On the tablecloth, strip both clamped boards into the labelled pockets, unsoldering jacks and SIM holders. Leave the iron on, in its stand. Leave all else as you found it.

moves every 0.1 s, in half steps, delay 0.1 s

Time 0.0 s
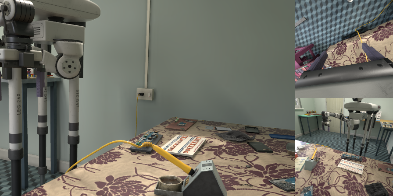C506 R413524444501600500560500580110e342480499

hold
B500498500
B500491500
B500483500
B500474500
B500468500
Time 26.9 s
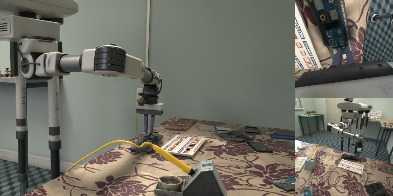C506 R503572555498600501403498524014e470496471

hold
R500500500500500500494
hold
hold
hold
R500500500500500500497
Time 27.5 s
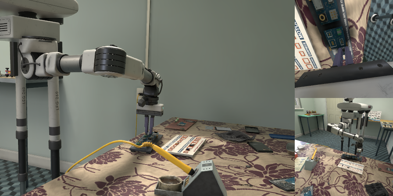C506 R503573555498600502403497524007e470497471

hold
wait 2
R500492500
R504482498
R527472491499504498500e498478501
R554476482499508498500
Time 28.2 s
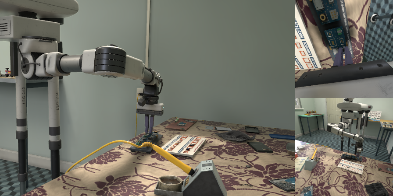C506 R503571555498600502403497524007e470496471

R581486474499510498500
R599496470499512498500e513508516
R606504466498514496500e516510523
R603508468500512496500e514506524
R583520473500510496500
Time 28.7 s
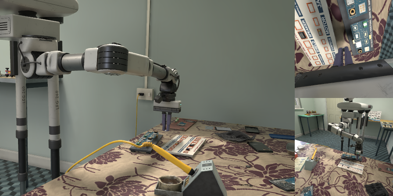C506 R524568548499600501406499534007e472495474

R562524482498508496500
R533524490
R513516495
R502508499
hold
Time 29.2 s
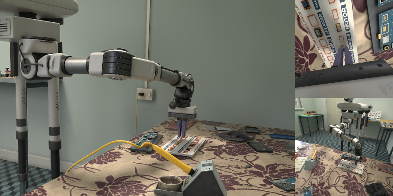C506 R538573543501600500408501539007e475499479

hold
hold
R500506500
R500512500501502502500
R499514498
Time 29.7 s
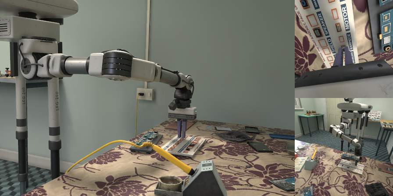C506 R538574543501600500408501539007e475499479

R499510498500500500515
R500504500
hold
hold
hold
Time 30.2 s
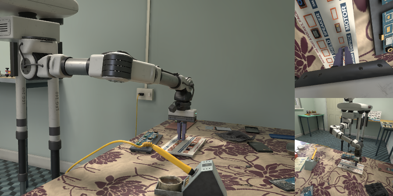C506 R538576543501600500408501539011e475501479

hold
hold
hold
hold
hold
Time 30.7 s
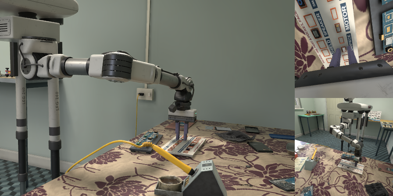C506 R538576543501600500408501539022e475501479

hold
R500494500
R498486501
R485472505500498500500
R468464512501496502500e490474485
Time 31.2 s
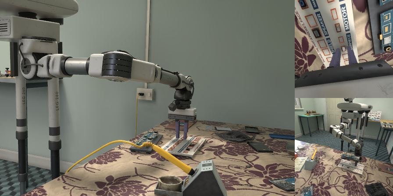C506 R537574544501600500408501539022e475500479

R443470520501490502500e487476480
R420484527501486502500e486484478
R408494531502486504500e487490480
R411496532502486504500e490492485
R428502526502488504500e492494488
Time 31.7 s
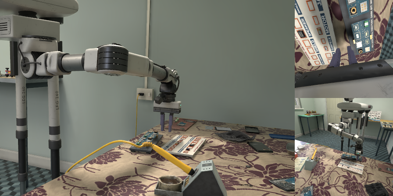C506 R519568550499600501405499530022e472495474

R448510517501492502500
R471512510499496503500
R487510505
R496506502
hold
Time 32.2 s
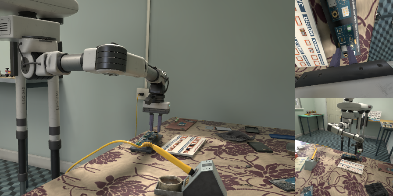C506 R510570553498600501403498525022e471495472

hold
hold
hold
hold
hold
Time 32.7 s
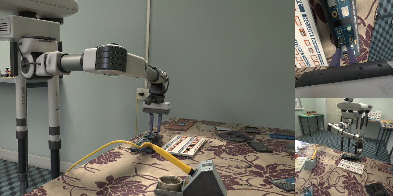C506 R510570553498600501403498525022e471495472

hold
hold
hold
hold
R500506500499500498500
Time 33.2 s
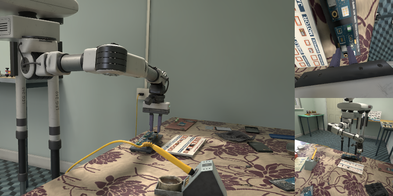C506 R510570553498600501403498525022e471495472

R498512501
R498512501
R500508500
R500504500
hold
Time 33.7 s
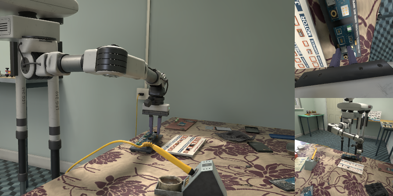C506 R510573553499600501403498525022e471496472

R500500500500498500492
hold
hold
hold
R500500500500500500493
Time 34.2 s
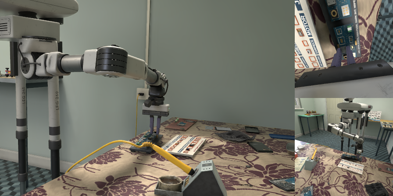C506 R510573553499600501403498524015e471497473

hold
hold
hold
hold
hold
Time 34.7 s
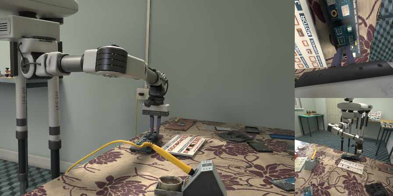C506 R510573553499600501403498524015e471497473

hold
R500492500
R504484498
R522472491499504498500
R544474484499506498497
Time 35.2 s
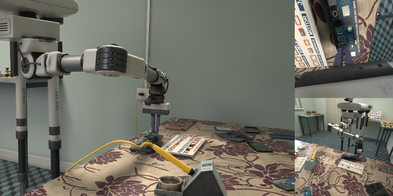C506 R510570553499600501403498524007e471496472

R536484486
R515496495
R502500499
hold
R500500500
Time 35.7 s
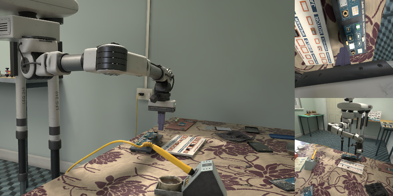C506 R516568551499600501404499526000e471495473

hold
hold
hold
hold
hold
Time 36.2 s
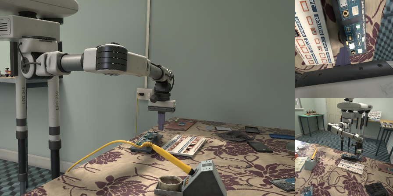C506 R516568551499600501404499526000e471495473

hold
hold
hold
hold
hold
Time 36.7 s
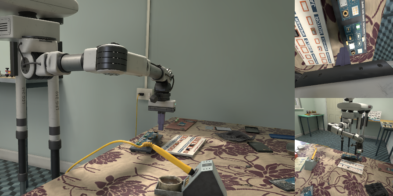C506 R516568551499600501404499526000e471495473

hold
hold
hold
hold
hold
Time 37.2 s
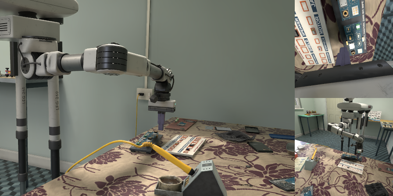C506 R516568551499600501404499526000e471495473

hold
hold
hold
hold
hold
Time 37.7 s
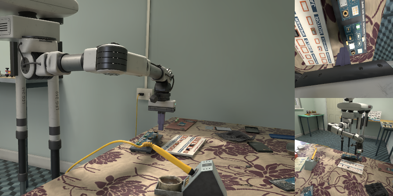C506 R516568551499600501404499526000e471495473

hold
hold
hold
hold
hold
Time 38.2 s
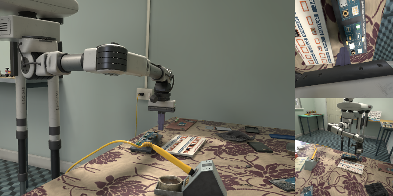C506 R516568551499600501404499526000e471495473

hold
hold
hold
hold
hold
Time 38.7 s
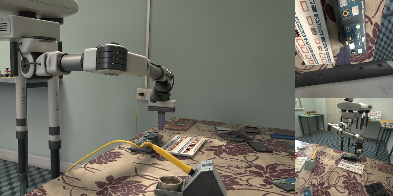C506 R516568551499600501404499526000e471495473

hold
hold
hold
hold
hold
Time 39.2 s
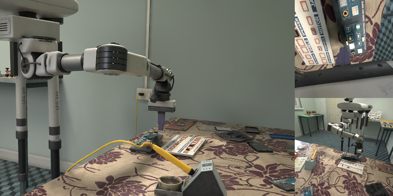C506 R516568551499600501404499526000e471495473

hold
hold
hold
hold
R492500502500500500518
R481502507500498500500
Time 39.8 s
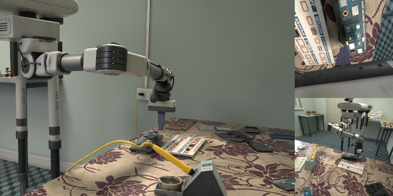C506 R516568551499600501404499526000e471495473

R472506512
R469510514500496500500
R477512507
R488510504
R496506502
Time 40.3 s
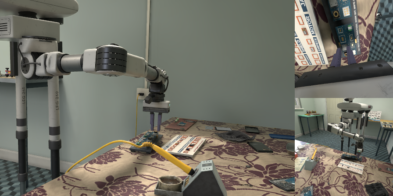C506 R510569553499600500403499524018e471496472

hold
hold
R500506500
R500512500501500502500
R500512500
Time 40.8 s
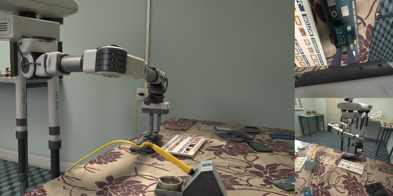C506 R510571554499600501403499524018e471497472

R500510500
R500506500
R500504500
hold
R500502500
hold
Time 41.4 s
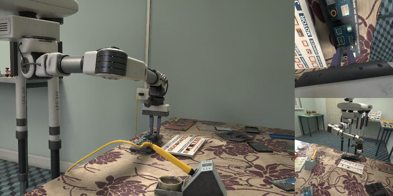C506 R510573553499600501403498524018e471498472

hold
R500500500500500500482
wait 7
R500496500
R500492500e501490502
R500484500e499484503
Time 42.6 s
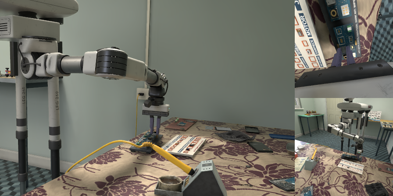C506 R510573553499600501403498524015e471498472

R504476498
R517476494500502500500
R539472485500504500500
R568482474500508500500
R590496465499510498500e509500513
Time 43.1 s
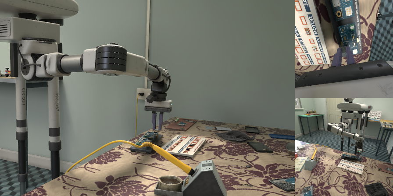C506 R513567552499600501403499526015e471495472

R602504462499510498500e516506523
R603506461499510498500e515510526
R603510461499512498500e520514535
R600512463498512496500e519514537
R581518470500508496500
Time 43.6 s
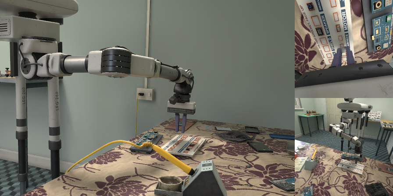C506 R539568542499600501406499535015e475498479

R556530478501506497500
R529528487
R512518496
hold
hold
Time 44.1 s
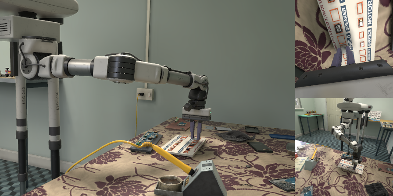C506 R552573537500600501408500539015e478502485

R500500500
hold
R500502500
R498506501
R500510500
R500510500499500498500
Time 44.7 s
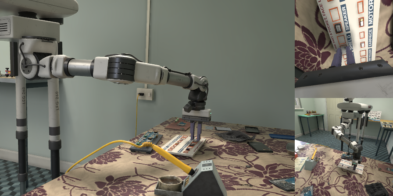C506 R552575537500600501408500539015e478503485

R500508500499500498510
R500504500500500500509
hold
hold
hold
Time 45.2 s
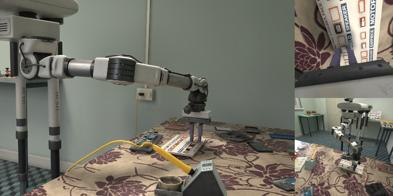C506 R552576537501600501408500539024e478504485

hold
hold
hold
hold
R500492500
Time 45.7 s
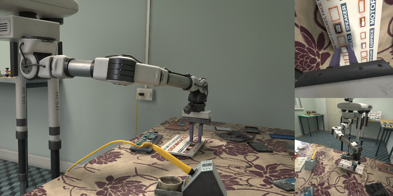C506 R552576537501600501408500539024e478504485

R496482502500500500497
R480470510500498500500
R460464523498496501500e492472484
R435472535498492501500e489468479
R415486545501490502500e487476475
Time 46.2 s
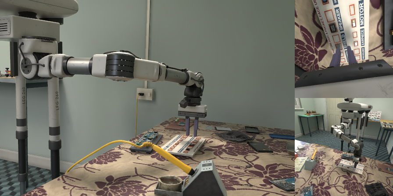C506 R546570541501600500407501537021e477500483

R406496550501490502500
R406496553501490502500
R406496553499490503500e496494493
R409498551500490504500e499492498
R422504542502492504500e500496500
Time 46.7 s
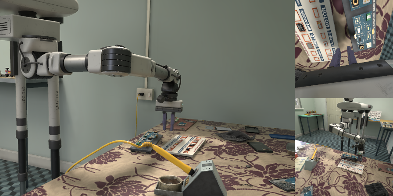C506 R522568554500600500404500528021e474496477

R442512532501494502500e500504500
R469512518e500506500
R487510509e502504504
R496506502501498502500e501500502
hold
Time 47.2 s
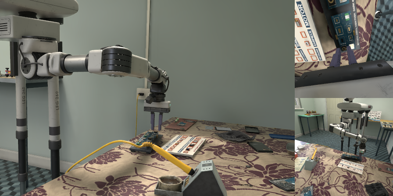C506 R511570560499600500403499525021e474496478

R500500500500500500500
hold
hold
R499506498
R499510498
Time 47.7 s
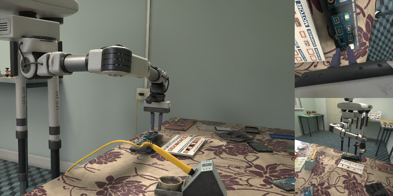C506 R511570560499600500403499524021e474496478

R500510500
R500508500
hold
hold
R501500502500500500479
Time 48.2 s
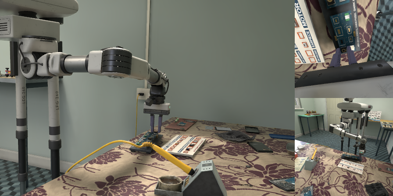C506 R511572560499600500403499524021e474497478

hold
R500500500
hold
hold
hold
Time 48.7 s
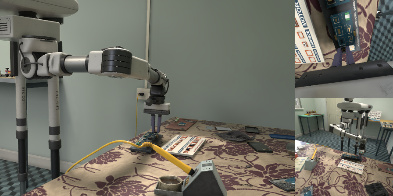C506 R511572560499600500403499524013e474497478

hold
hold
R500490500
R504482500
R527478495500502500500
R554478491500506500500
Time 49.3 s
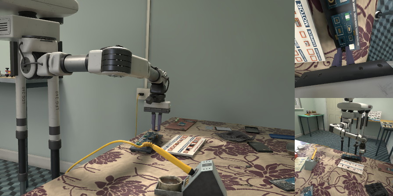C506 R512570560499600500403499524013e474497478

R583486487500508500500e512500523
R600496485499510498500e517504534
R607500481499510498500e517504538
R609502480500510496500e521512545
R610504482500510496500e519514551
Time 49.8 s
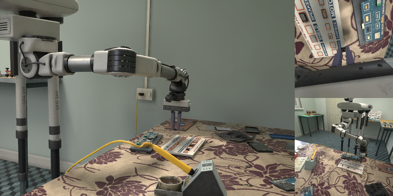C506 R535568555499600500405499532013e478497485

R606506484501510497500e522518561
R588514487501508497500e517516556
R562524489498506496500e515520546
R533524494e509516527
R513518500499502498500
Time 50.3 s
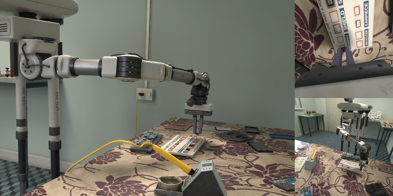C506 R557571552500600500408500539013e483502499

hold
hold
hold
R500506500
R498514501
R498514501
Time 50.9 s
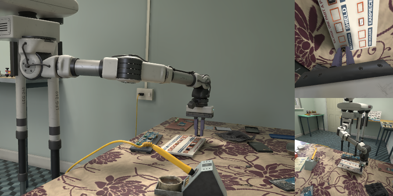C506 R558573552501600500408501539013e483503500

R498510501501498502511
hold
R500502500500500500500
hold
hold
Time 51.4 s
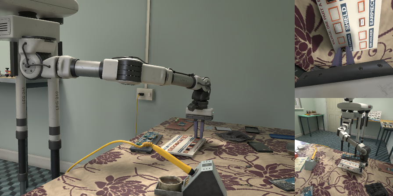C506 R558576552500600500408500539013e483504500

hold
hold
hold
R500492500
R496482500500500500497
R478470493500498500500
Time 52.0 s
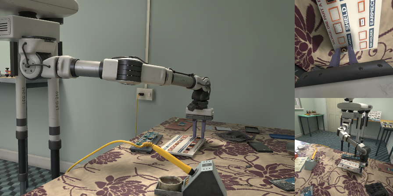C506 R558575552501600500408500539024e483504500

R457466482
R431474470501494502500e473470420
R409488463501492502500
R399496460499492503500
R398496458500492504500
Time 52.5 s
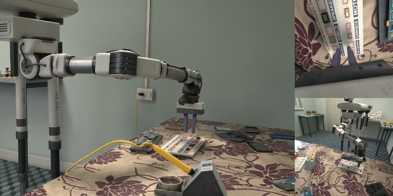C506 R544569547501600500406501535021e478498485

R399496460500492504500e449482418
R398498458501492502500e448482425
R399498460501490502500e446488429
R401500460502490504500e445492436
R417506468e451492448
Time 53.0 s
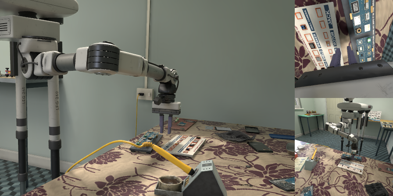C506 R518568536500600500404500528021e464495463

R438512475499496503500
R466512486
R486512494
hold
hold
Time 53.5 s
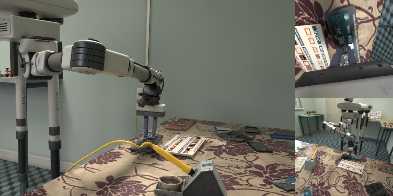C506 R504570531499600500403499525021e456494455

R500500500
hold
R500502500
R502506499500498500500
R504510498502498499500
R503508501
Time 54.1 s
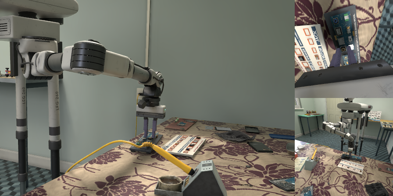C506 R504571530498600500403498524021e456495455

R500506500
R500504500
hold
hold
R500500500500500500479
hold
